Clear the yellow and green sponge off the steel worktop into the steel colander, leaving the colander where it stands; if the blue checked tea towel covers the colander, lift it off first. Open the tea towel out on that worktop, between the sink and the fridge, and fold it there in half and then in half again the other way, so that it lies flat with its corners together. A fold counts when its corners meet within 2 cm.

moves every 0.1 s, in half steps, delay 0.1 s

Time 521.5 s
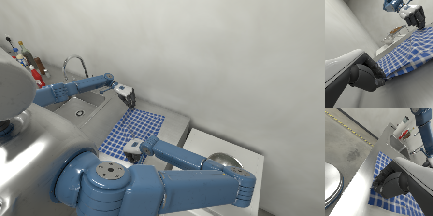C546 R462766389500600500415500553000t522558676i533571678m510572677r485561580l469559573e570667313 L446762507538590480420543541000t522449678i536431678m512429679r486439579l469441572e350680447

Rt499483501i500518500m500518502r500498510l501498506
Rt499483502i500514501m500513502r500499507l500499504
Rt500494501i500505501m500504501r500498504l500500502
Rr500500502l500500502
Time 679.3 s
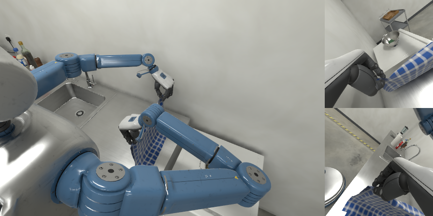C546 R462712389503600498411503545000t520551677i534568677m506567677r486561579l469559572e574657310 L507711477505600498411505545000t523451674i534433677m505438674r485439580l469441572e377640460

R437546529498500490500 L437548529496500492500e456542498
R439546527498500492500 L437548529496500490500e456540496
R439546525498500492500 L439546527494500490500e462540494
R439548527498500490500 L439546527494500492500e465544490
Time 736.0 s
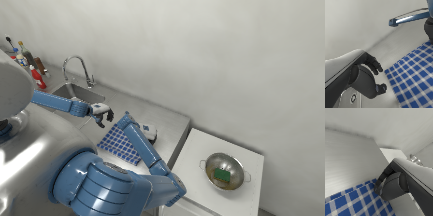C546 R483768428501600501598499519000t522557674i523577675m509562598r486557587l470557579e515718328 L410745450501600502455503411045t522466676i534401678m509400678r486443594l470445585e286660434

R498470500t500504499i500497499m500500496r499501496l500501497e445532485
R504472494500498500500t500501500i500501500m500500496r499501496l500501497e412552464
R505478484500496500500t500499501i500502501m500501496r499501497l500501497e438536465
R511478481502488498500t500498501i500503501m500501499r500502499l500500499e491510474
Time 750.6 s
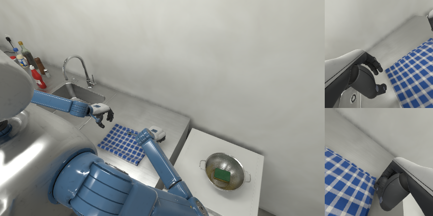C546 R491771425501600503546497589000t530563614i525565676m509562606r486557594l469555585e535712299 L410745450501600502455503411045t522466676i534401678m509400678r486443594l470445585e286660434

Ri499505502
R502502498i499505502
Ri499506502
hold
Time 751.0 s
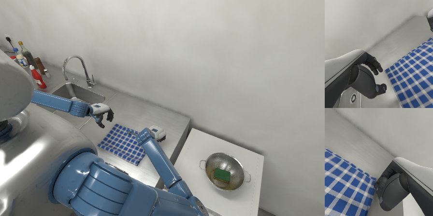C546 R492771426501600503546497589000t530562614i525567677m509562606r486557594l469555585e535712300 L410745450501600502455503411045t522466676i534401678m509400678r486443594l470445585e286660434

R502490496
R502478496e510492510
R502466498i500501500
R502464500i500497499
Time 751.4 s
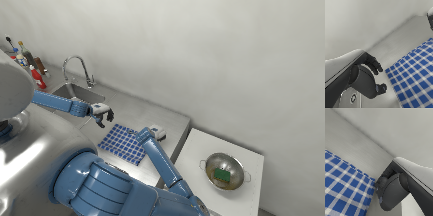C546 R492767426501600503546497589000t530562614i524571678m509562606r486557594l469555585e536711300 L410745450501600502455502411045t522466676i534401678m509400678r486443594l470445585e286660434

R502468506
R505476512i500498499
R504484508
R502494502
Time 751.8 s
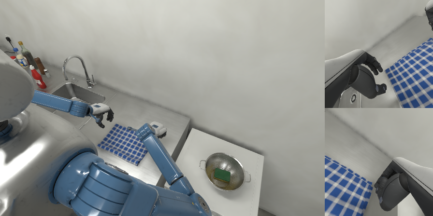C546 R493762428501600503546497589000t530562614i524568677m509562606r486557594l469555585e537711302 L410745450501600502455503411045t522466676i534401678m509400678r486443594l470445585e286660434

Ri500498500
Ri501497499
R500498498i500498500
R496504508i500501501
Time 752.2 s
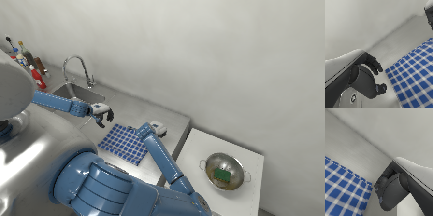C546 R493762428501600502546497589000t530562614i525566676m509562606r486557594l469555585e537710303 L410745450501600502455503411045t522466676i534401678m509400678r486443594l470445585e286660434

R491512518i500501501
R489518523i500501500
R491518520
R495520512
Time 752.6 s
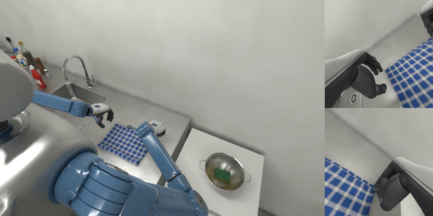C546 R491765432501600502546498589000t530562614i525567676m509562606r486557594l469555585e534712306 L410745450501600502455503411045t522466676i534401678m509400678r486443594l470445585e286660434

R496522502i500499500
R500524496i500500501
R502520496
R502512494
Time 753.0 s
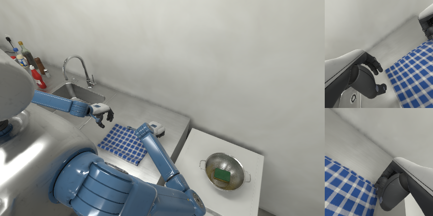C546 R490770433501600502546497589000t530562614i525568677m509562606r486557594l469555585e532713307 L410745450501600502455503411045t522466676i534401678m509400678r486443594l470445585e286660434

R500504492
R499502488e508494500
R501502488e508494500
R501502488e504498498
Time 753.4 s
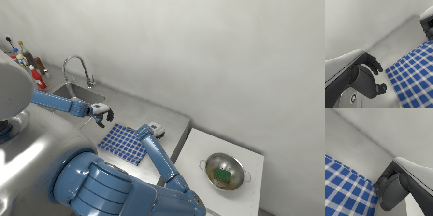C546 R490771432502600503546497589000t530562614i525567677m509562606r486557594l469555585e533713306 L410745450501600502455503411045t522466676i534401678m509400678r486443594l470445585e286660434

R501502486i499501500e502500496
R501502486e502500496
R501502488e500500498
Ri499503501
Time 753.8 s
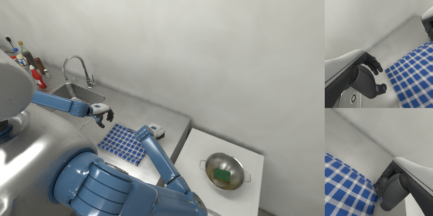C546 R490771431501600503546497589000t530562614i525566676m509562606r486557594l469555585e533713305 L410745450501600502455503411045t522466676i534401678m509400678r486443594l470445585e286660434

Ri499504501
hold
Ri499504501
R502498496i499505502
R502490496
R502480496
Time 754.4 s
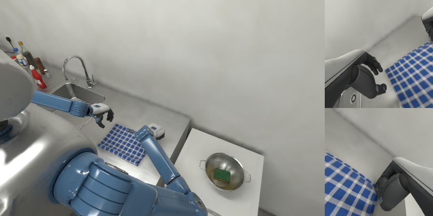C546 R490771430501600503546497589000t530562614i525567676m509562606r486557594l469555585e533713304 L410745450501600502455503411045t522466676i534401678m509400678r486443594l470445585e286660434

R502470498i500501500
R502466498i500498499
R504470492
R507476484i500497499
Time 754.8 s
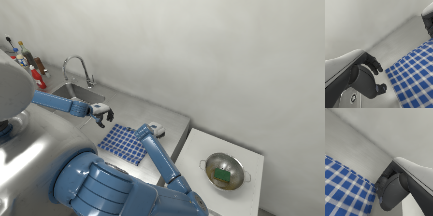C546 R490766430501600503546497589000t530562614i524570677m509562606r486557594l469555585e534712305 L410745450501600502455503411045t522466676i534401678m509400678r486443594l470445585e286660434

R513482475i501497499
R517488471
R515490471i500499500
R513492475i500499500
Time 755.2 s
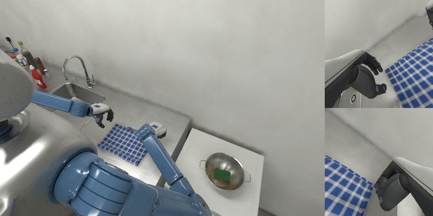C546 R492762426501600503546497589000t530562614i525566676m509562606r486557594l469555585e537710301 L410745450501600502455503411045t522466676i534401678m509400678r486443594l470445585e286660434

R507496486i500501500
Ri500501500
hold
R500498498
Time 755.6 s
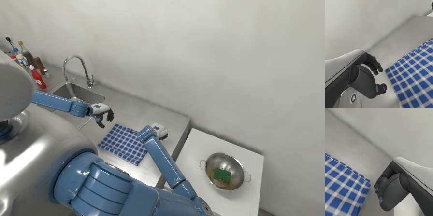C546 R494761423501600503546497589000t530562614i525567676m509562606r486557594l469555585e539709298 L410745450501600502455503411045t522466676i534401678m509400678r486443594l470445585e286660434

Li500499501
Lt521493501i501484502m500493502r500500502
Lt556464489i503446495m500468506r499499524l500501505
Lt571436467i504415474m499423496r494461569l495489541
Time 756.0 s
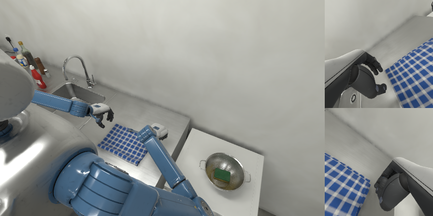C546 R494761423501600502546497589000t530562614i525567676m509562606r486557594l469555585e539709298 L410745450501600502455503411046t526465677i534397679m509399678r486443594l470445585e286660434

R500498498 Lt551416445i502420463m497403475r489388565l482440563
Lt503416436i500452468m497422465r491361522l469397539
Lt481445458i500480481m498465478r495392477l476400500
Lt485480486i500497497m499486487r501467483l489450484
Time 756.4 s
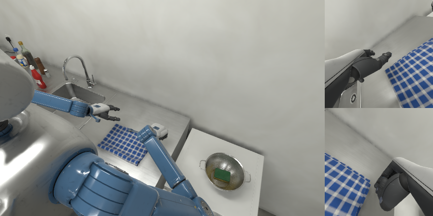C546 R494761423501600502546497589000t530562614i525567676m509562606r486557594l469555585e539709298 L410745450501600502455503411047t595365613i537301644m507292655r475321661l445367647e286660434

Lt499504505i495516515m499506505r500496496l498487491
Lt498522515i487557537m498558527r501535520l500506504
Lt484539518i488601538m500626508r505595515l511553515
Lt466555510i494613518m503633455r509630467l524599488
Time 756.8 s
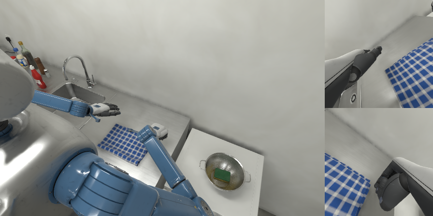C546 R494761423501600502546497589000t530562614i525567676m509562606r486557594l469555585e539709298 L410745450501600502455503411030t584362615i532319659m505303663r476312654l440339633e286660434

Lt454558493i498573502m504586428r508600432l525593452
Lt467541489i499529496r505541433l526546440
Li500508498l509508464
Lt491506496r500499490l500500489
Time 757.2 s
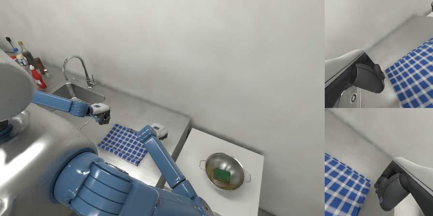C546 R494761423501600502546497589000t530562614i525567676m509562606r486557594l469555585e539709298 L410745450501600502455502411000t542428620i523426679m508438610r485443604l468444598e286660434

L502498498t497503498i501507498m500500498l501500496
L510498498502508498500t498503499i500502499
R500498498500500502500 L522498497504516496500t498503499i500502499
R500500498 L534498496504524494500t498502500i500502499
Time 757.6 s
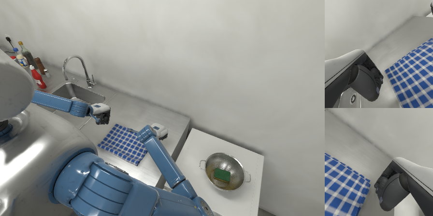C546 R494761423501600502546497589000t530562614i525567676m509562606r486557594l469555585e539709298 L411745450502600503453503412000t532436614i524430677m509438606r485442594l469445585e286660434

R500500498502500502500 L542498496504530492500i500499501
R500500498502500504500 L548498496506534490500
L550498496506536490500i500498501
R502500500502498504500 L552498496506536490500e513492513
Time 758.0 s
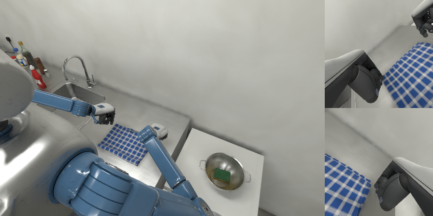C546 R494761423499600503546498589000t530562614i525567676m509562606r486557594l469555585e539709297 L421745450508600505433509426000t530438614i525432677m509438605r485442594l469445585e288659436

L550498498505536488500e517490515
R500500498502500504500 L550498498505536488500
R498500498504500506500 L550498498505536488500
R500500500504500506500 L550498498505536488500
